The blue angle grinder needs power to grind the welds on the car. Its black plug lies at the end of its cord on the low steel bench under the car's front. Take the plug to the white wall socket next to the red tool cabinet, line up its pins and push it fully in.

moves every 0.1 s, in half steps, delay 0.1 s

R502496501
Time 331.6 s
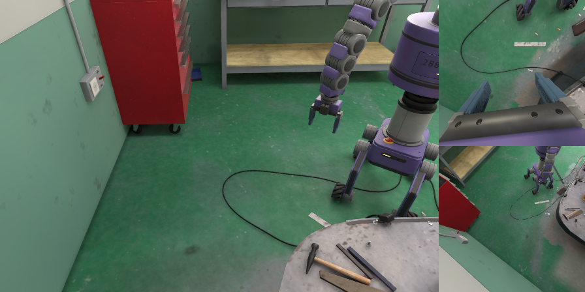C538 R603680508500600500581500441094e624561519

B502497502
B509491509
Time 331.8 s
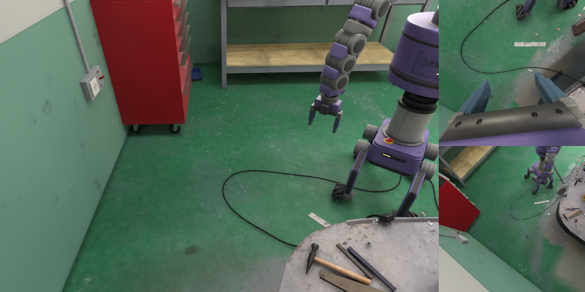C538 R603680508500600500581500441094e624561519

B518482518
B527473526
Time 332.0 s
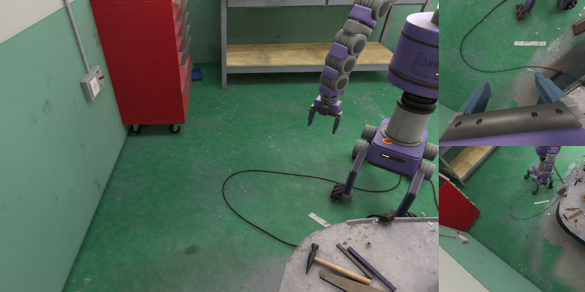C538 R601679505499600500582500443094e623561518

B534465532
B539461537
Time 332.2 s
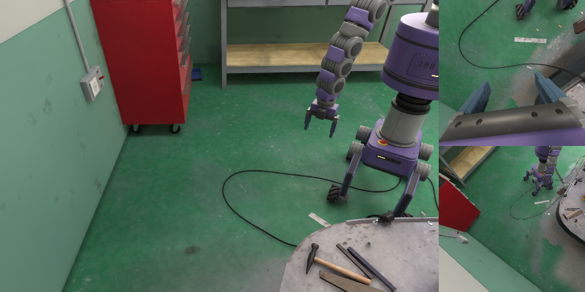C538 R594679498499600500584500446094e617562512

B543458541
B545457543
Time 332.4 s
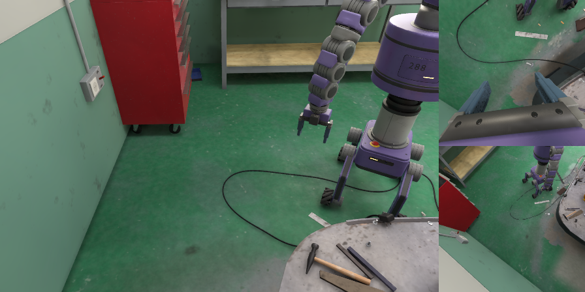C538 R585680488500600500587500451094e607562504

B545458542
B542460540
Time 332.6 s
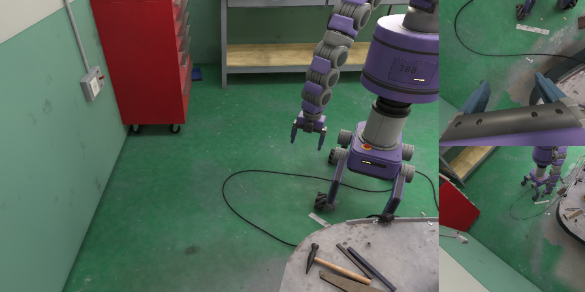C538 R577680476500600500590500457094e598562493

B537464536
B531470530
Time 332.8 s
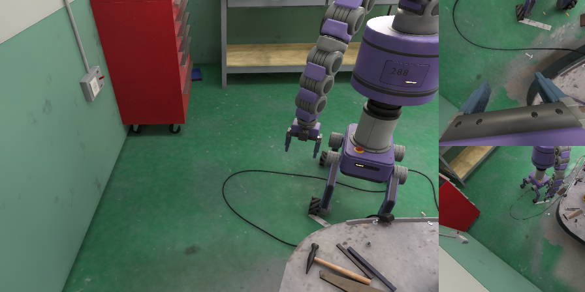C538 R570680465500600500593500463094e590561483

B524477522
B515485514
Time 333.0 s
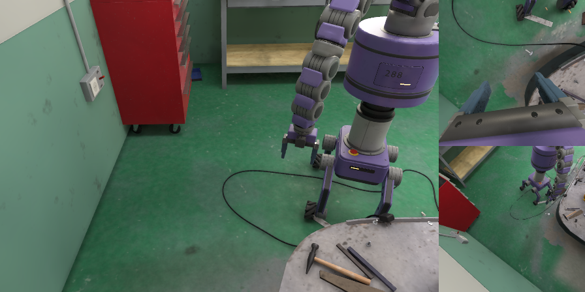C538 R565680456500600500594500467094e584561474

hold
hold
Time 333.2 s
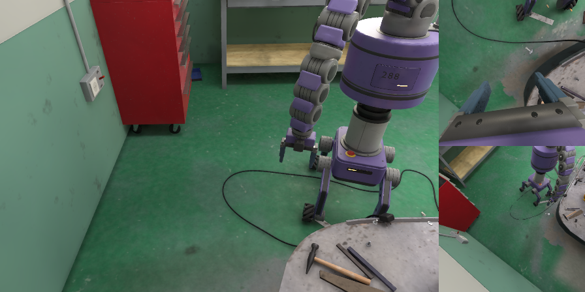C538 R563680453500600500595500468094e582561469

hold
hold
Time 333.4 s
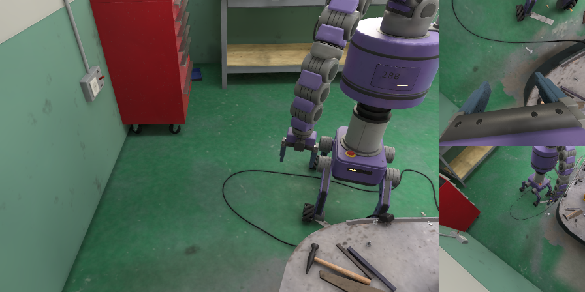C538 R564680453500600500595500468094e582561469

hold
hold
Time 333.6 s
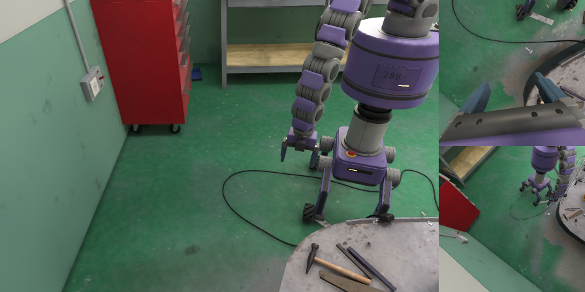C538 R565680453500600500595500468094e582561469

R518500496500510500500 B500500500
R543504487503522499500
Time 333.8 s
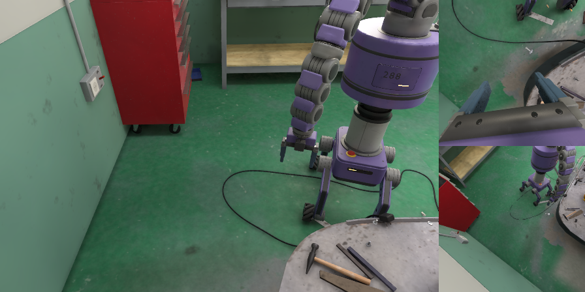C538 R564680453500600500594500467094e581561470

R567506479503532499500
R581508476503540499500
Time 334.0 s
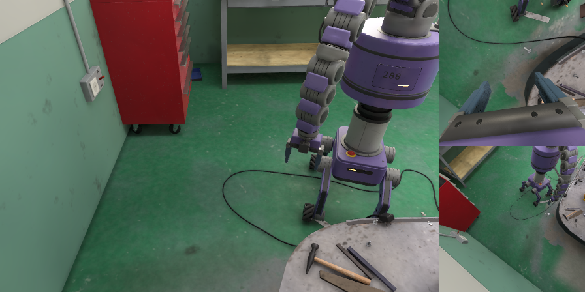C538 R570681451501600501591500458094e584561467

R590510473503546499500
R594512469503550499500
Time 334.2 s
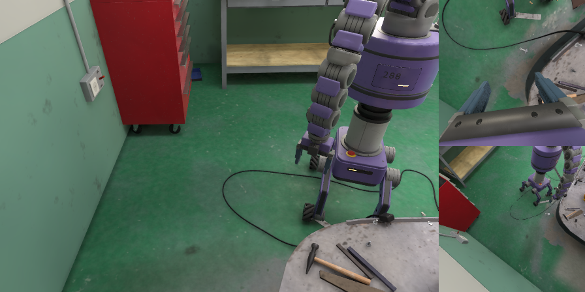C538 R580682448501600502582500443094e590562462

R595512470503550497500
R595512470503552497460
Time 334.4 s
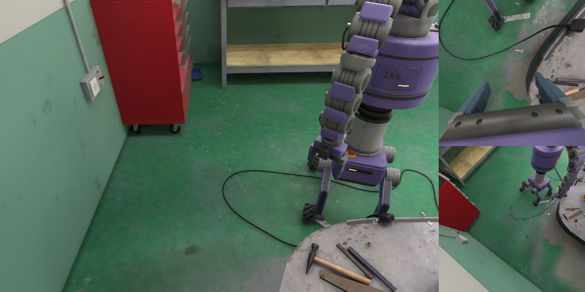C538 R590684445502600502570500429094e597562456

R594514469501554496460
R592516469501558496460
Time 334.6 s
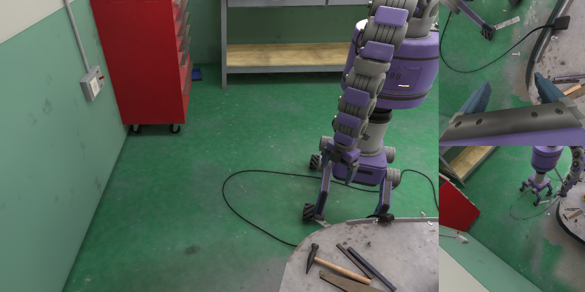C538 R601686442504600503554500416088e605564450

R589518470501560496463
R587520471502562494500
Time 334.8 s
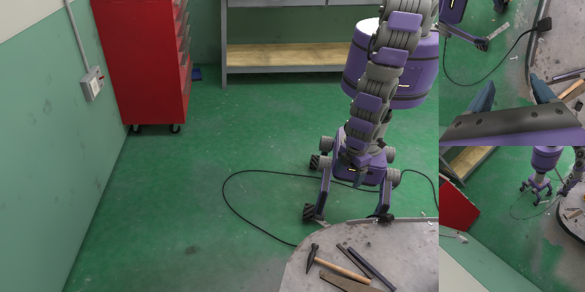C538 R611688438506600502534500406070e611565446

R579520475500562494500
R573522475499562496500
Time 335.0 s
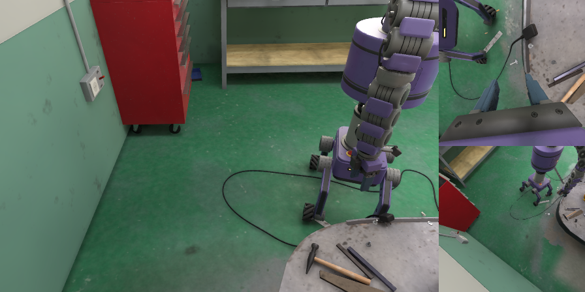C538 R620691435508600501510500401052e617568442

R566522476499562496500
R558522480499560496500
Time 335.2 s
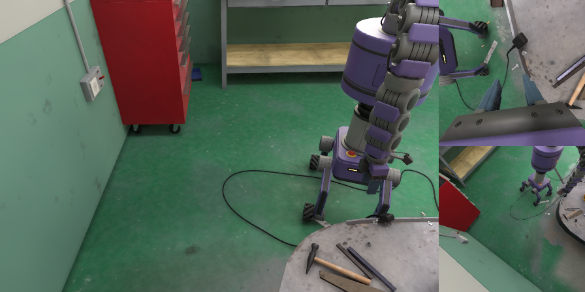C538 R628693432510600499486500401046e623570439

R549522481498560495500
R543522481497562497500
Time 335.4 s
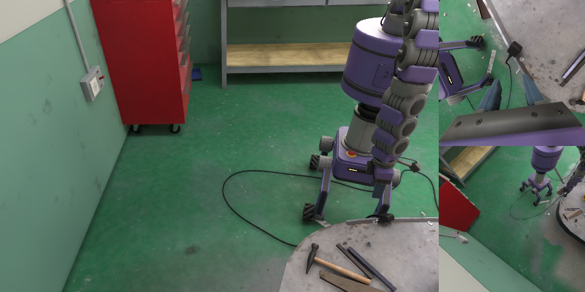C538 R634696430511599497464501407046e627573438

R535524485497562497500
R529526485495562496500
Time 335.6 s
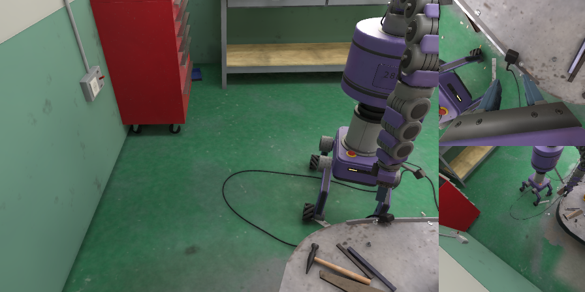C538 R638699428511599493443501418046e631576438

R524524485495558496500
R520520486495552496500
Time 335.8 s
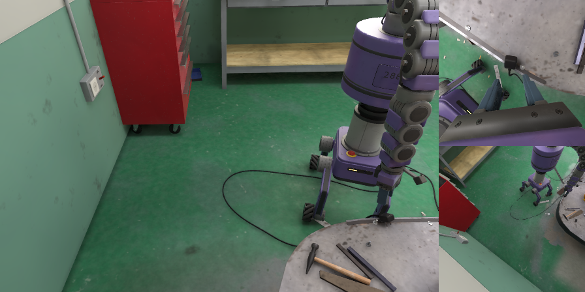C538 R641702427510599489425501434046e633579440

R516514491497542497500
R512510496498528499500
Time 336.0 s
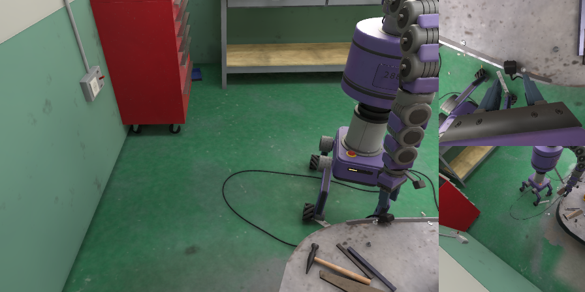C538 R643705425510599486414501449046e634582442

R505504498498514499500
hold
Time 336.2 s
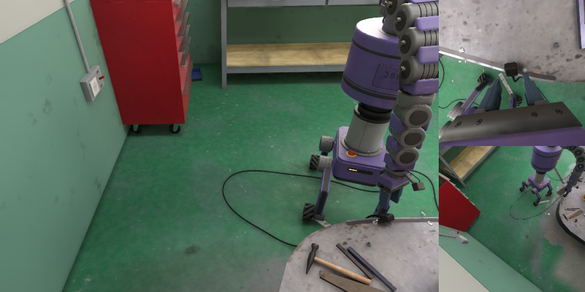C538 R645706425509599486410501456046e635584443

hold
hold
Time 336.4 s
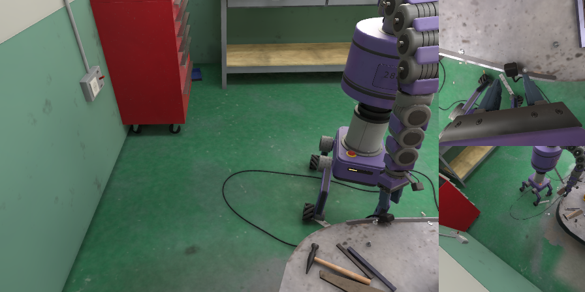C538 R644706425509598485410502457046e634585444

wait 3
R499494502
hold
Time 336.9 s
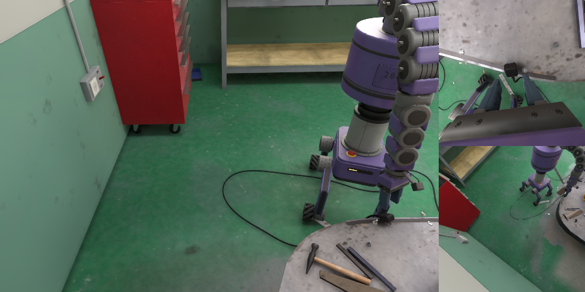C538 R644706424509598485410502457046e634585444

hold
hold
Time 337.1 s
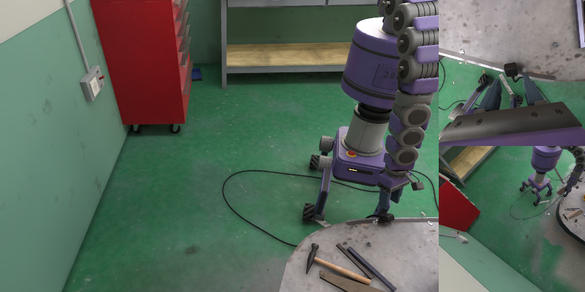C538 R644705425509598485410502457046e634584444

R505514498499500502500
R508530494499502502500
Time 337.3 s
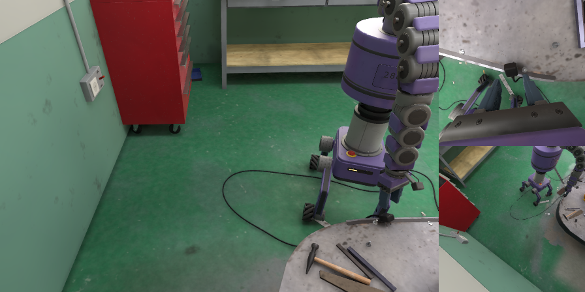C538 R644706424509598485410501457046e634584444

R509538493499502502500
R506540494
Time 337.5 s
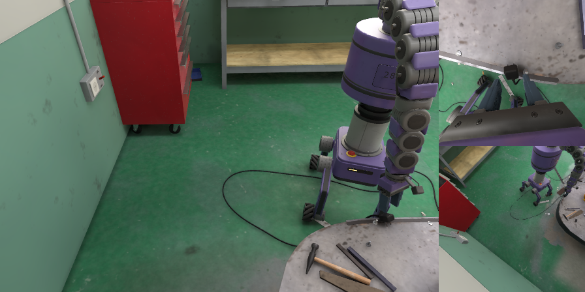C538 R645710423508598485409501458046e634588443

R506540496499500502500
R502536494
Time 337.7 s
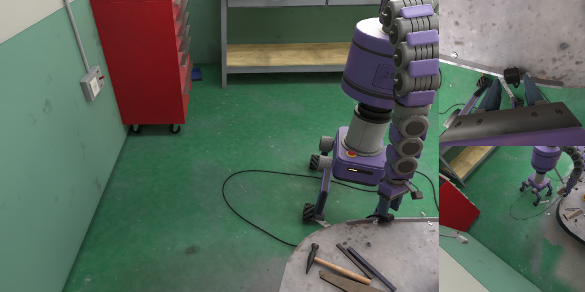C538 R646715423508599485409501458046e634593443

R501532496
R503526497
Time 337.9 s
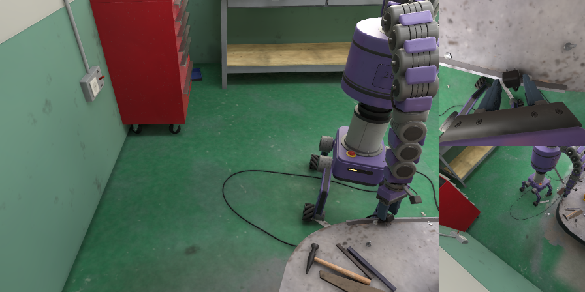C538 R646719422507599485409500458046e634598442

R503512499
hold
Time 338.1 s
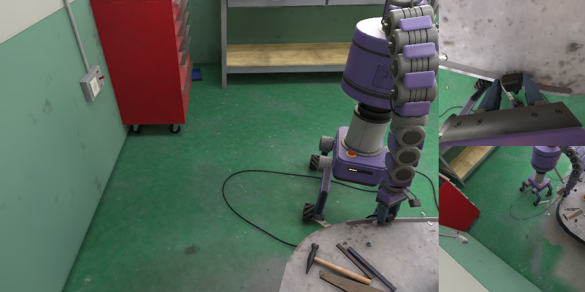C538 R647722422507599485409500458046e634601442

R499496502
R499498502499500502460
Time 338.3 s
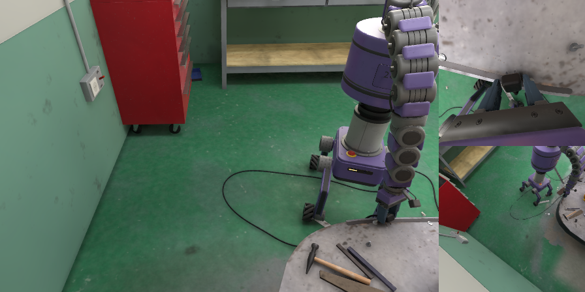C538 R646722422507599484409500458046e634602442

R499498502500500500460
R501496503500500500460
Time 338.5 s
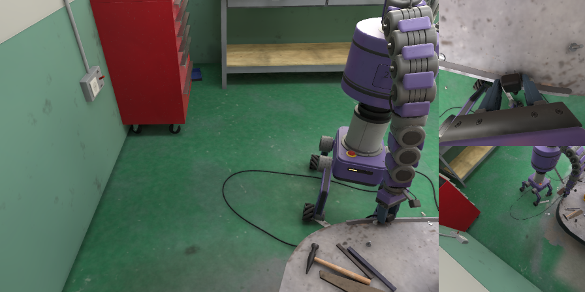C538 R646722422506599484409499458040e634602442

R502496501500500500490
R500498500498500499490
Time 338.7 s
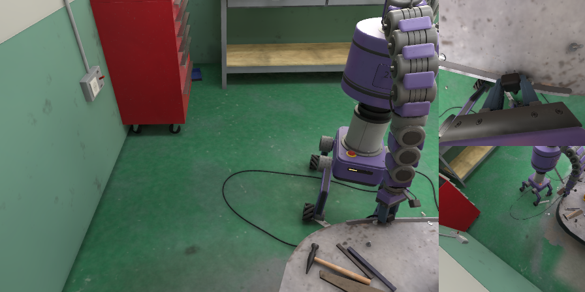C538 R646722422506599484409499458035e634601442

R499498502498500499490
R499498502500500500490
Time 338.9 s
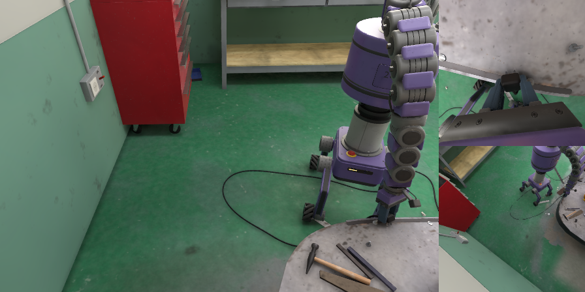C538 R646722421507598484409499458035e634602442

hold
hold
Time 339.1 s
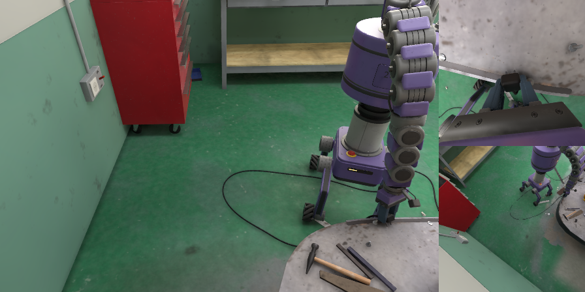C538 R646722421507598484409500457035e634602442

hold
hold
R502476507
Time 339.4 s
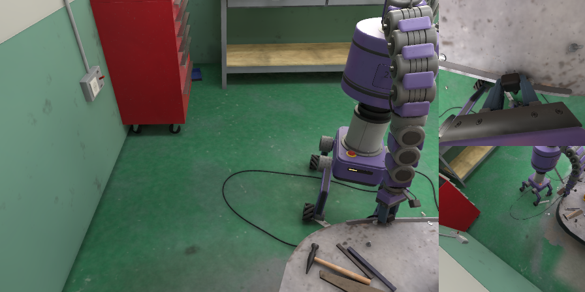C538 R646722421507598484409500458035e634602442

R502452511
R498428516
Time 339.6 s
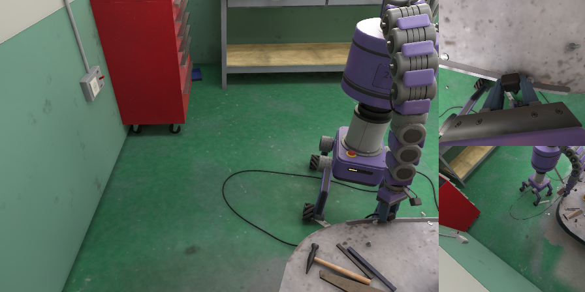C538 R647719422506599484409499458035e634600443

R492418523501502496500
R468438544503508491500
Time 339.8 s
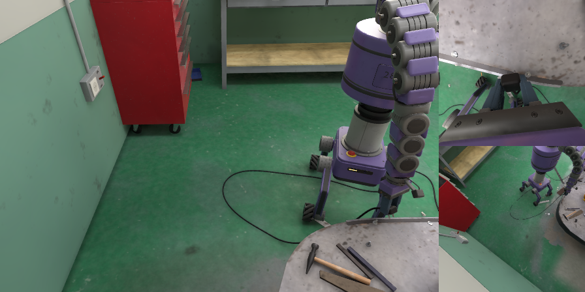C538 R646711424507598484409499458035e634593445

R442464562507514486500
R432480567505516479500
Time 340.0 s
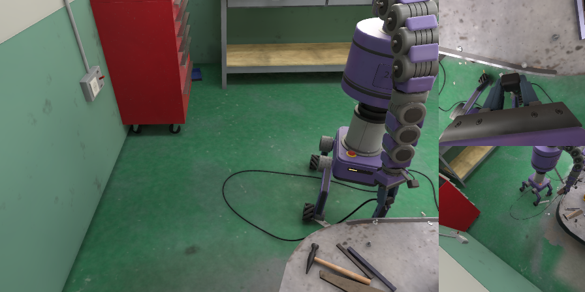C538 R641706430510598485408503462035e632585447

R429484570502518475500
R430482571497522473500
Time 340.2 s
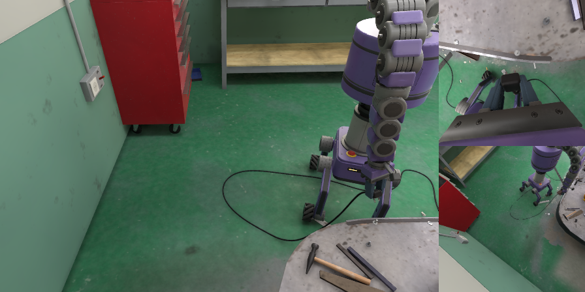C538 R634704437517598486406511467035e622583452

R430476566490526475500
R431468556483530477500
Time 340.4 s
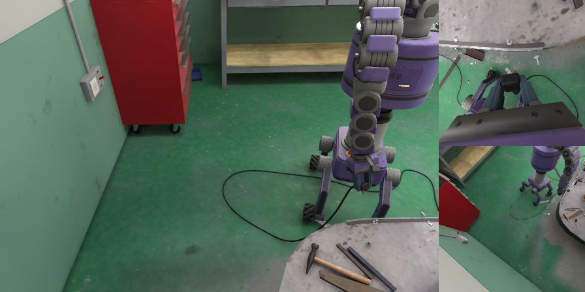C538 R626702444524595482405520476035e610582460

R428464549478532479500e408494610
R423460545471534486500e418494605
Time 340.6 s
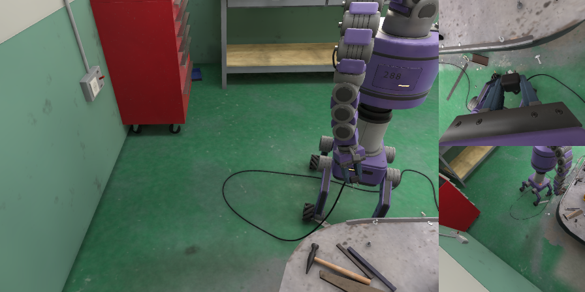C538 R618699450529592473405526485035e599582472

R417456536467536492500
R412454533468536499500e449490601
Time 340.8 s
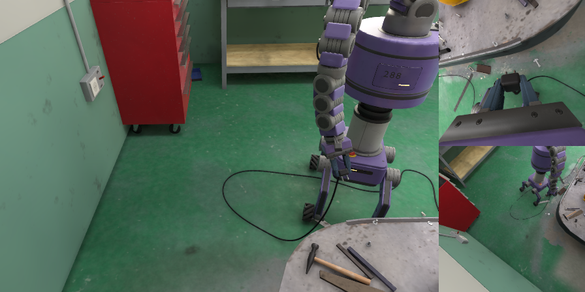C538 R609695455529586459405530495035e589581484

R409454536469536504500e458492595
R409454536471536509500e470494591
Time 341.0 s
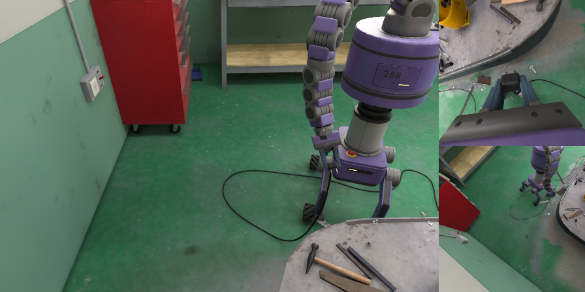C538 R599690459522581446405529505035e583580496

R409456540472536513500e476496587
R412458545475534517500e480498580
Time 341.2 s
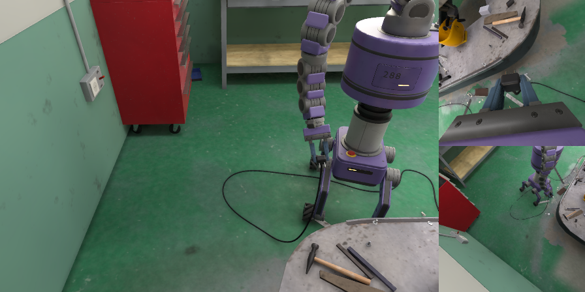C538 R588685463511575435405527515035e580578505

R412460550479534518500e485498573
R413460554482534521500e487498567
